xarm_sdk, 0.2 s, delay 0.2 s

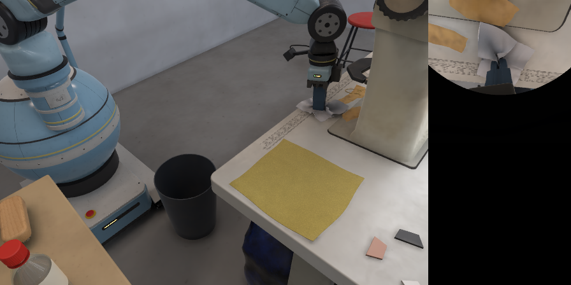R 945 455 774, 8 3 -100, 31 -95 0, 3. Camera 1246 -191 1221, -58 50 -64, 70 71 -8
arm.set_servo_cartesian([945.4, 454.6, 774.4, -179.9, -5.0, 17.8])
arm.set_gripper_position(28)

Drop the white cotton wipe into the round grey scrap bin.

arm.set_servo_cartesian([944.1, 454.2, 779.5, -179.9, -5.0, 17.8])
arm.set_gripper_position(46)
